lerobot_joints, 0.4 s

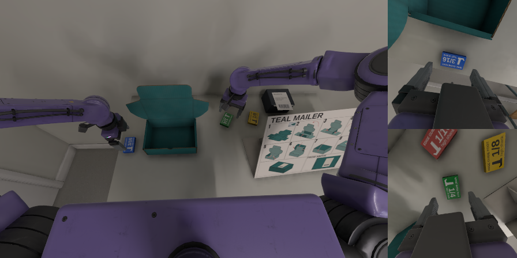R joints 115 30 40 94 -50 -63 92, 527 -192 85, 0 0 -100, -47 -88 0, 76. L joints 138 52 16 123 -66 -56 -23, 408 294 85, 0 -1 -100, -100 -6 0, 94. Torso joints 778. Base. Head -2 61. Camera 116 -3 675, 48 -2 -88, -4 -100 0
{"right_j1.pos": 114.9, "right_j2.pos": 29.8, "right_j3.pos": 39.6, "right_j4.pos": 94.0, "right_j5.pos": -49.5, "right_j6.pos": -62.9, "right_j7.pos": 91.8, "right_grip.pos": 81, "left_j1.pos": 137.6, "left_j2.pos": 52.3, "left_j3.pos": 16.0, "left_j4.pos": 122.6, "left_j5.pos": -65.5, "left_j6.pos": -56.4, "left_j7.pos": -23.3, "left_grip.pos": 100, "t1.pos": 777.6, "forward.pos": 0.0, "left.pos": 0.0, "turn_left.pos": 0.0, "pan.pos": -2.2, "tilt.pos": 61.3}

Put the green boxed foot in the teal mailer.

{"right_j1.pos": 111.6, "right_j2.pos": 28.8, "right_j3.pos": 39.6, "right_j4.pos": 91.3, "right_j5.pos": -50.6, "right_j6.pos": -61.0, "right_j7.pos": 90.8, "right_grip.pos": 81, "left_j1.pos": 133.4, "left_j2.pos": 51.0, "left_j3.pos": 16.3, "left_j4.pos": 121.3, "left_j5.pos": -69.0, "left_j6.pos": -53.5, "left_j7.pos": -24.5, "left_grip.pos": 100, "t1.pos": 777.9, "forward.pos": 0.2, "left.pos": 0.0, "turn_left.pos": 0.0, "pan.pos": -2.0, "tilt.pos": 61.2}
